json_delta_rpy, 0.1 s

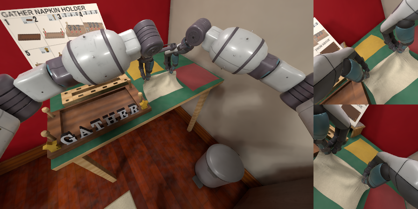R 835 -243 85, -1 0 -100, 91 42 -1, 0, tips 24 52 153, 29 70 153, 7 63 156. L 776 -86 102, 0 0 -100, -99 -16 0, 0, tips 23 -54 153, 31 -72 155, 6 -65 152. Base. Camera 257 -18 458, 65 -15 -75, -23 -97 0

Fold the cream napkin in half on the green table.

{"right": {"position": {"x": -1.2, "y": -1.8, "z": 9.2}}, "left": {"position": {"x": -1.5, "y": -0.9, "z": 7.8}}}
